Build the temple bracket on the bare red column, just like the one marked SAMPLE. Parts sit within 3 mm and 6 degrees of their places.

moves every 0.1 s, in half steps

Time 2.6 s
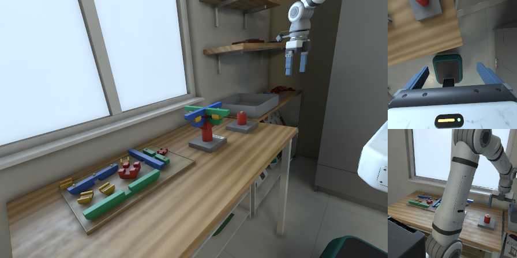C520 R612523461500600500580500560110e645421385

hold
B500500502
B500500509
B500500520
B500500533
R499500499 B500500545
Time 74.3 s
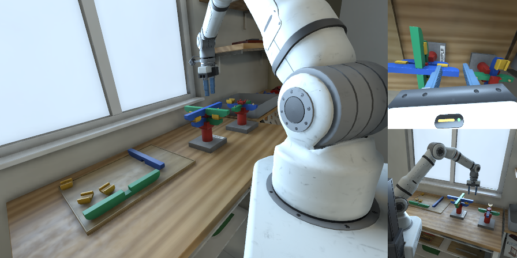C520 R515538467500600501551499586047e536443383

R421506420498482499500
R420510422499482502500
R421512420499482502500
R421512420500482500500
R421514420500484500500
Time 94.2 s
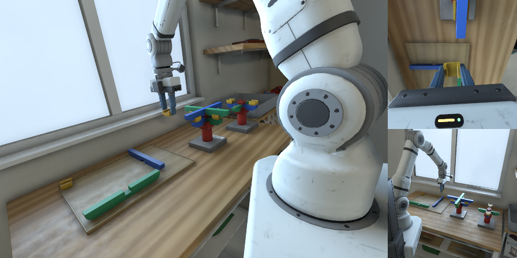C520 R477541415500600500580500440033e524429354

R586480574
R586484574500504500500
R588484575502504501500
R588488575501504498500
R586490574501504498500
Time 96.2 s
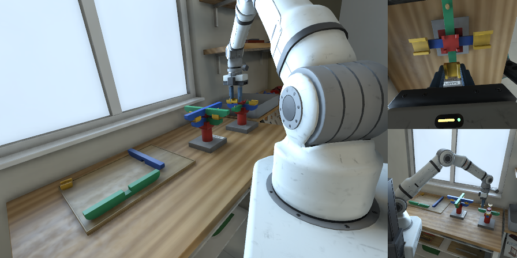C520 R549552478500600500573500432033e551452394

hold
hold
R499500497
R498502495
R496502494
R494504493
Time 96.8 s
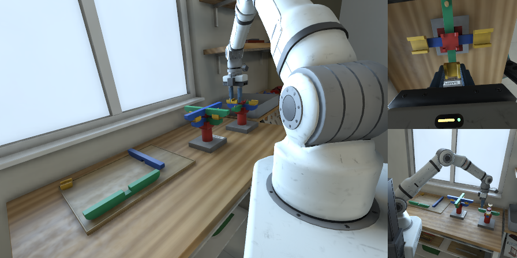C520 R548552477500600500573500432033e550451393

R494506493
R495506491
R496506494
R497508497
R498512499
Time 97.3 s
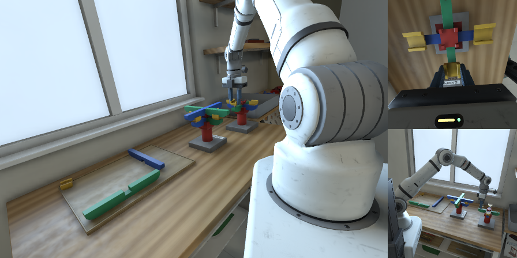C520 R547554475500600500573500432033e550451393

R500512500
R501510498
R501508498
R500506500
hold
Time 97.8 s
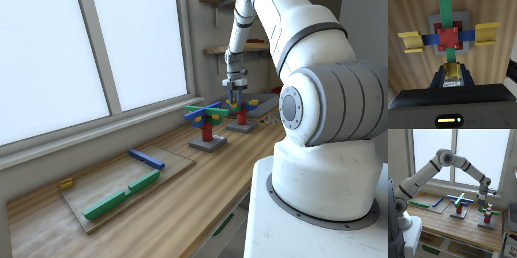C520 R547557475500600500573500432033e550452394

R500502500
hold
hold
hold
R500500500500500500510
hold
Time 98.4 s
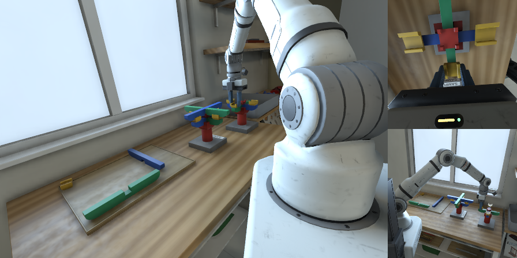C520 R547557475500600500573500432033e550452394

hold
hold
hold
hold
R500492500
R500480500
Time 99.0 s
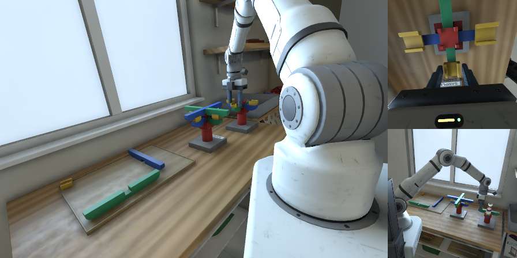C520 R547556475500600500573500432043e550452393

R494460498500500500504
R486438492
R465430480
R437438464500502500500
R417458451
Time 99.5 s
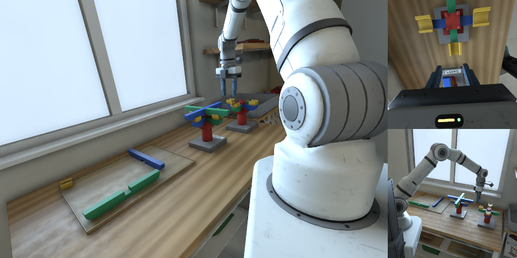C520 R538541470500600501573500431047e547444386

R407472447500502500500
R405482448499504502500
R403490447499504502500
R404498445499504502500
R404500445500504500500
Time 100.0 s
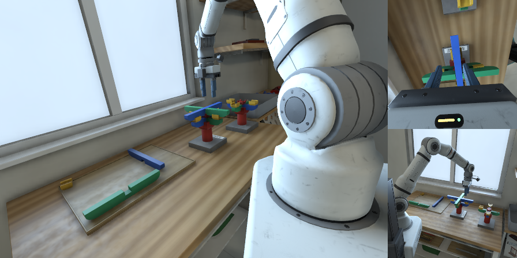C520 R512538455500600501570501429047e536437375

R404504445500504500500
R404506445499504502500
R403508447499504502500
R403510447497504501500
R404512445498504499500
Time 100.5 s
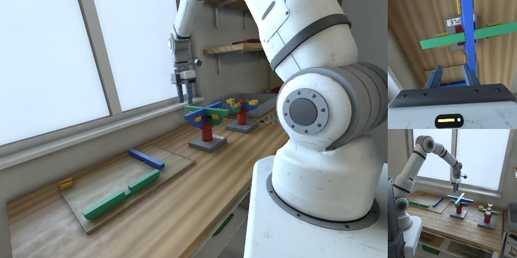C520 R486540440500600500568500426047e526435369

R404514445500504500500
R404514445499504502500
R406516446499504502500
R405518448499504502500
R403518447499504502500
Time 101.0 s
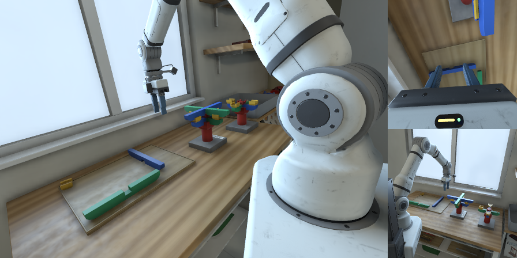C520 R461544426500600500565500424047e514438365

R404520445500504500500
R406522446500504500500
R406522446499504502500
R406522446499504502500
R405524448
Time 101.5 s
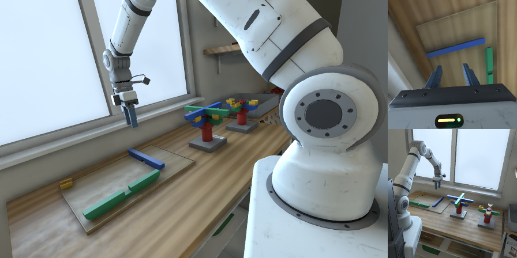C520 R435550411500600500562500421047e500444361

R405526448500504500500
R407528449
R407528447499504502500
R407530447499504502500
R407530447501504503500
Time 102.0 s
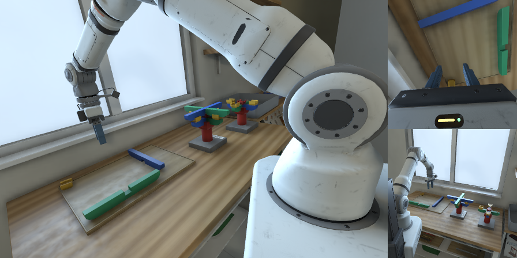C520 R413557399501600500559500419047e484455357

R408534450499504502500
R408536450499504502500
R412540451500504500500
R420542454
R433542463
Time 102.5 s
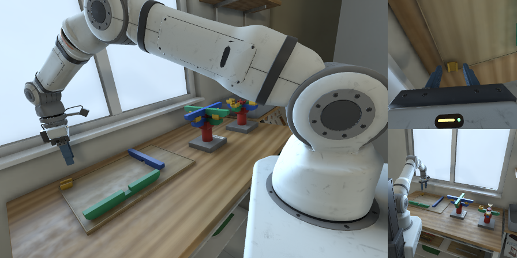C520 R389567385501600500557500418047e469473352

R451542472
R469536482
R486526492
R496514498
R500506500
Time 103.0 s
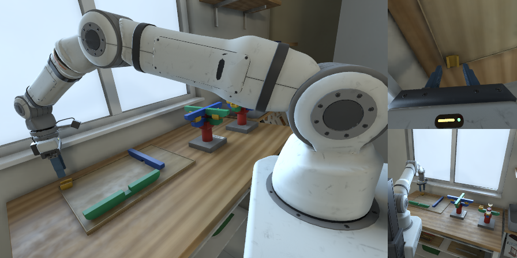C520 R381576381500600500557500418047e463484351

hold
hold
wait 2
R500508500
R501520498
R501536498
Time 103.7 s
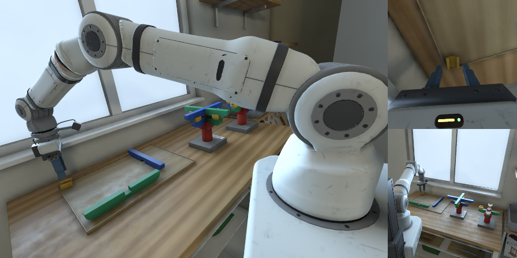C520 R381578381500600500557500418047e463485351

R501544498
R501544498
R501536498
R503524499
R500514500
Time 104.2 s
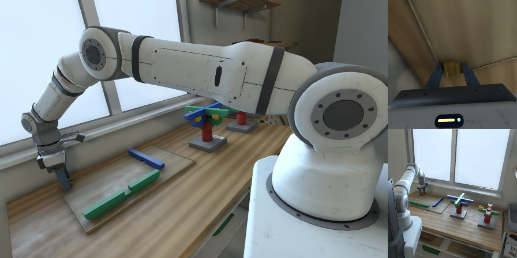C520 R382588380500600500557500418047e461490351

hold
R500502500
R502500501500502500460
R502500501500502500460
R500498500500500500460
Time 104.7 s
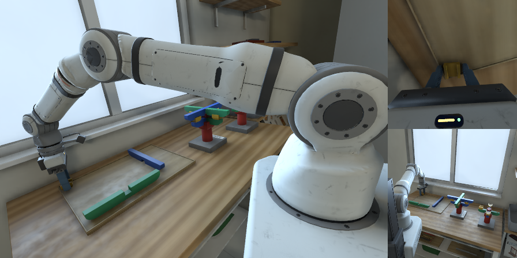C520 R382589381500600500556500417041e461491351

R500498500500500500460
hold
hold
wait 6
R500488500
R506472502
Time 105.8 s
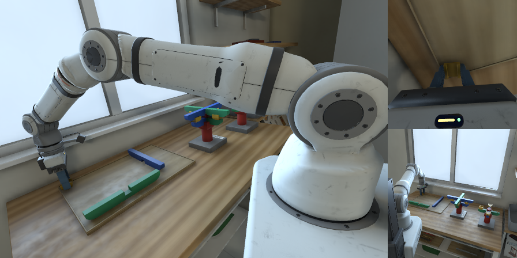C520 R382588381500600500556500417033e461490351

R525452513
R546440529500498500500
R565438541
R577444549500498500500
R584448552500498500500
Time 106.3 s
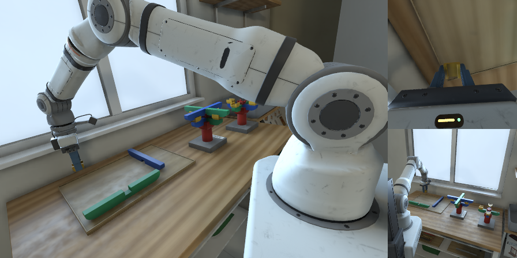C520 R392575387500600500557500418033e470472355

R588452553
R587456555501496498500
R589458556
R589460556500496500500
R589462556
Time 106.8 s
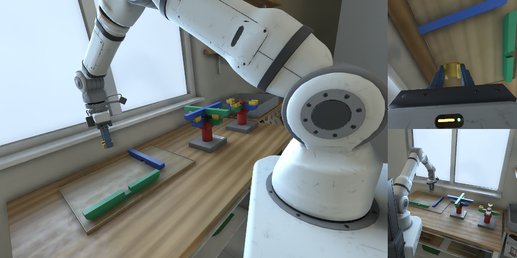C520 R418562404499600500559501419033e486455360

R589464556501496498500
R591466557
R591466557499496497500
R591466557
R591468557500498500500
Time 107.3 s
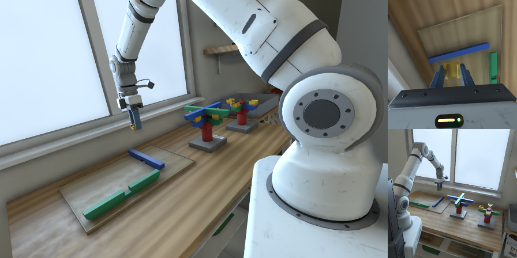C520 R440554417500600500562500421033e501445365

R591470557500496500500
R592472559
R592474559501496498500
R593474558
R593472558501496498500
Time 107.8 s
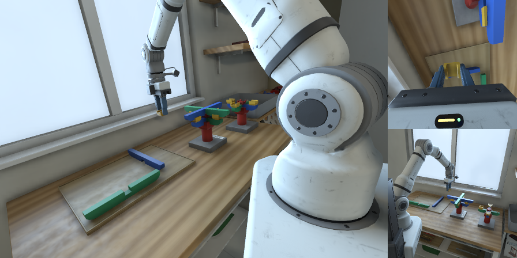C520 R466546435500600500564500423033e515440369

R593474558
R593478558500498500500
R593478558500496500500
R592478559
R592480559501496498500
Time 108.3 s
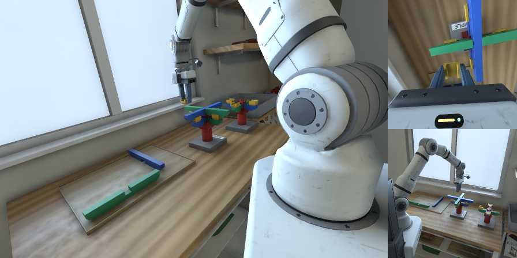C520 R491539450499600499567500425033e526439374

R592482559
R595482558501496498500
R595484558
R595488558500498500500
R594488560500496500500
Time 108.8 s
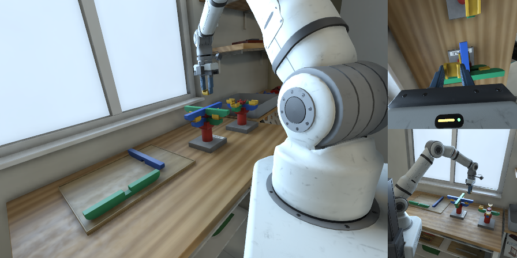C520 R516535466500600500569500427033e537442382

R594490560
R594492560501496498500
R595498558
R595500558503498499500
R595504558502496501500
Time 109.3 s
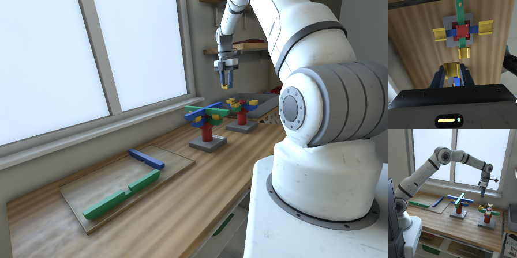C520 R541534482500600500571500430033e547451392

R594508560500496500500
R592518559
R589528556501498498500
R581540550
R568552545
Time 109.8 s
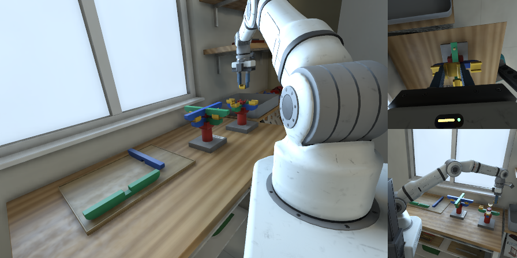C520 R565539497500600500573500431033e558469405

R546556531
R525552517
R510538507503498499500
R504526502
R500512500500500500500
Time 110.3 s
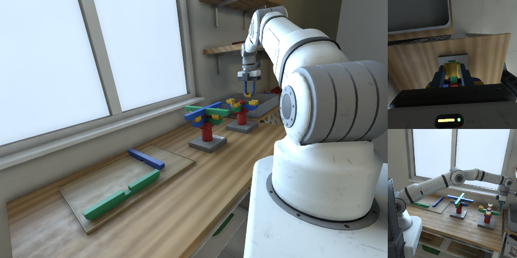C520 R572551502500600500573500432033e562479410

R500502500
hold
hold
R499500497
R497502497
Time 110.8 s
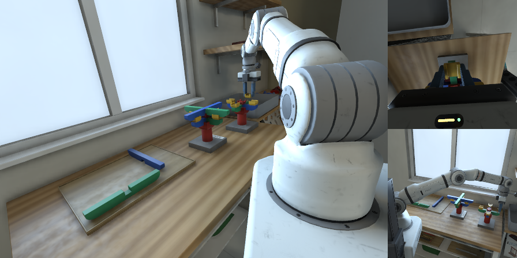C520 R572552502500600500573500432033e562479410

R493502495
R492504494500498500500
R492506494
R493506495
R495506496
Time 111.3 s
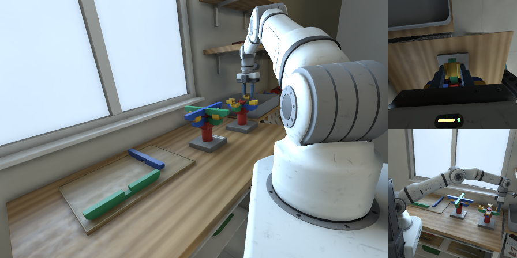C520 R570553500500600500574500432033e561477409

R497508497
R498510499
R498510499
R500510500
R500508500
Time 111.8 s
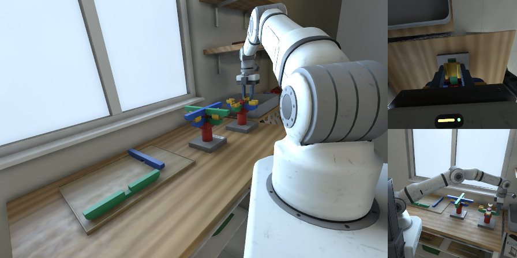C520 R570556500500600500574500432033e561477409

R500508500
hold
R500502500
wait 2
R500500500500500500510
hold
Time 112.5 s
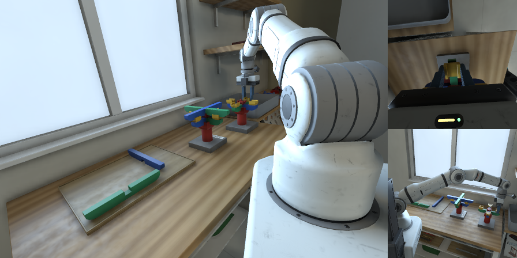C520 R570557500500600500574500432035e561477409

hold
hold
R500498500
R500488500
R499472497500500500490
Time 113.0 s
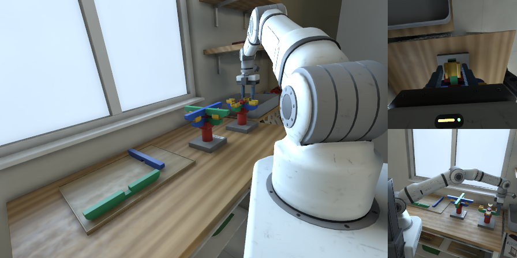C520 R570555500500600500574500432043e561477409

R496448489
R487430479
R470430454
R453446427
R443464410
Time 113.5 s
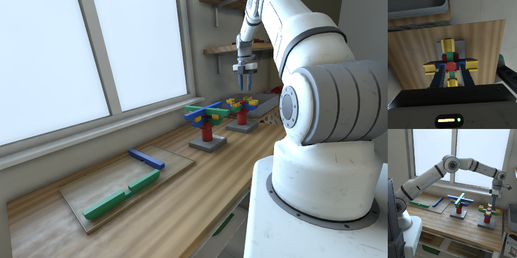C520 R562540488500600500574500432033e558460400

R440476407
R438488408
R436494407
R435500409
R433502408
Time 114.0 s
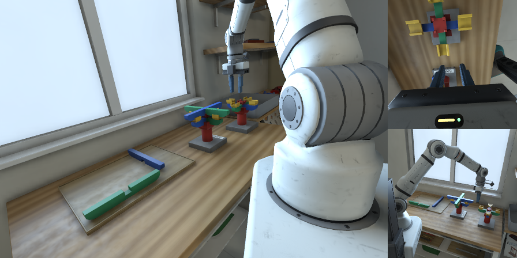C520 R546538463500600501574500432033e550440381

R432506410
R431508412
R431512413
R429514413
R426514414
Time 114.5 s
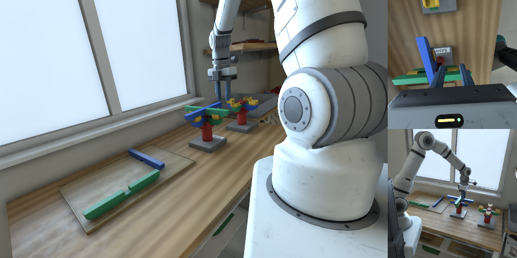C520 R527541439501600501574500432033e543430365

R425516415
R426518418
R426520420
R423520421
R421522420
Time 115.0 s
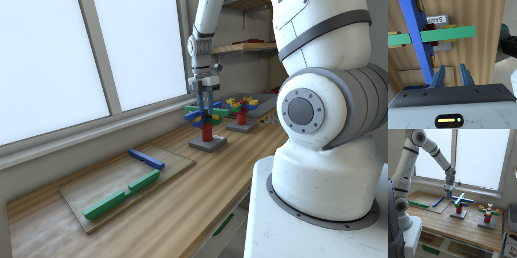C520 R507546417501600501574500432033e536426354

R420524422
R420526424
R418526428
R418528428
R417528429
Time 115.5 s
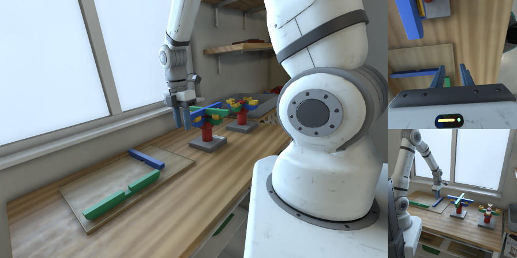C520 R485553397501600501574500432033e527426349

R415530430
R414532432498498504500
R414534432
R415538435499500502500
R414540437
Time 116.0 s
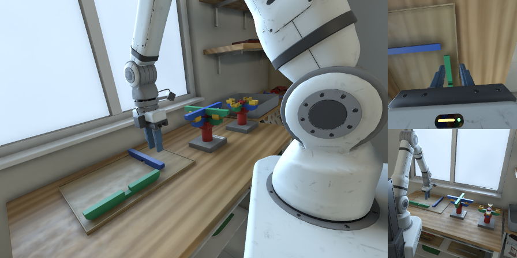C520 R463562379500600501574500433033e513430346

R416542442
R425544448
R439546459
R456544470
R477534483
